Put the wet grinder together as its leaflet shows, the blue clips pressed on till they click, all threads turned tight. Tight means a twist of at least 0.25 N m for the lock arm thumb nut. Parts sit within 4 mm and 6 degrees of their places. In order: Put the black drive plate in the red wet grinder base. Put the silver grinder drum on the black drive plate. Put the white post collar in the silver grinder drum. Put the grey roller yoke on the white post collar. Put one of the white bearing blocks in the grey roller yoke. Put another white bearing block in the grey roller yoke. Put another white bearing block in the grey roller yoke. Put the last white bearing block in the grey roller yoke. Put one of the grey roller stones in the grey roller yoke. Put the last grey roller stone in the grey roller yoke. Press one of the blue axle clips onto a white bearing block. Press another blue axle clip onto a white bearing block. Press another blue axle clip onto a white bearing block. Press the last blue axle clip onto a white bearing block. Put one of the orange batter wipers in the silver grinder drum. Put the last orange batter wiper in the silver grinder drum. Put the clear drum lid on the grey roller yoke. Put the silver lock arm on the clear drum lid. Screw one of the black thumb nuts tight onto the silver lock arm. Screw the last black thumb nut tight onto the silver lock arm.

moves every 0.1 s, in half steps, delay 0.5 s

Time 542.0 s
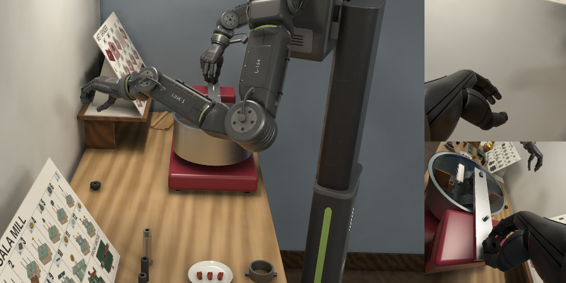C524 R507640692502600502424503435023t512523604i521559605m505559604r491534551l482534546e584567734 L428626580447582522575558468023t512478604i518443606m503443606r489442602l477441592e526611515

R497496499502630506500t505522493i497488497m499490497r500500499l500500499e459572483
R498496501502590506500t501506499i499497500m500498500r500500501l500500501
R498496501501532504500t500500499i501501500m500501500
R498498501503460501500t500500499i501502500m501502500r500500501l500500501
R500500500501406497500t501500500i500503500m500503500
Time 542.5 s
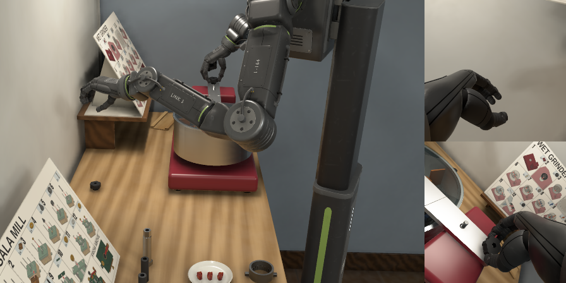C524 R507640692502600500402502519023t511522604i521558605m506558604r492535549l482534544e587572732 L428626580447582522575558468023t512478604i518443606m503443606r489442602l477441592e526611515

R504500501501374497500t501500500i500504500m500503500
R505498503500364500500t500496500i500505500m500505500r500500501l500500501
R501496504497368503500t501496500i499503500m500503500r500500502l501499502e495450512
R497494503497376503500l501499503
R495494504497378503500t501499500m500499500r500500502l501499503
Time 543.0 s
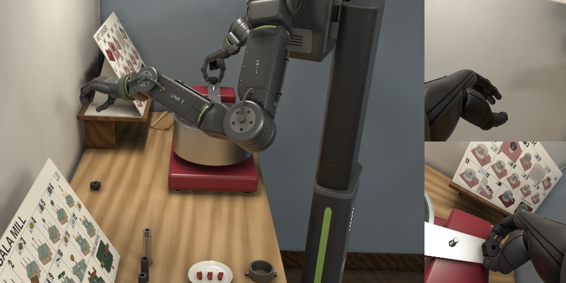C524 R506640692501600500403501524029t511518604i522559605m506560605r492534550l482534545e586575732 L428626580447582522575557468023t512478604i518443606m503443606r489442602l477441592e525611515

R496494501497372503500t501500500i499500500r500500502l500500503
R497494497494362502500
R498494494494356502500r500500502
R498494494494378500500t500506500m500495500r500500502l500500501
R499494496494422500500t500511500m500490500
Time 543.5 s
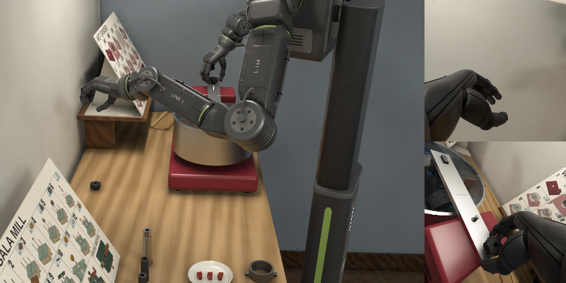C524 R507640692502600502422503438036t512515604i521564605m506564605r492534552l482533548e585566734 L428626581447582522575558468023t512478604i518443606m503443606r489442602l477441592e526611515

R501494497497464499500t501505500i500497500m499499500
R503496497500490500500t501512497i499491499m499495498r500500499l500500498
R504498499500524500500t502521492i499486497m499491495r500500497l501500498
R504500499500570500500t502520493i499489497
R502498499501610502500t503521493i499489497m500491497l501500498e572470509
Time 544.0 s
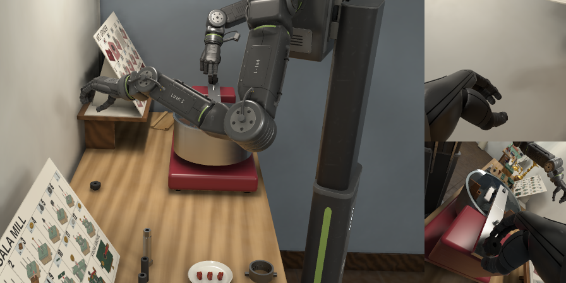C524 R506640692500600501497501400030t512519604i520564605m506560605r492534555l482533550e571571733 L428626581447582522576557468023t512478604i518443606m503443606r489442602l477441592e526611515

R502498499503632501500t504523491i498488496m500490496r500500498
R504498499501636502500t504528488i498485496m500487495r500500498l500500498
R503498497499628503500r500500498l500500498
R501498496497622505500r500500498
R501498496497622505500r500500498l500500498
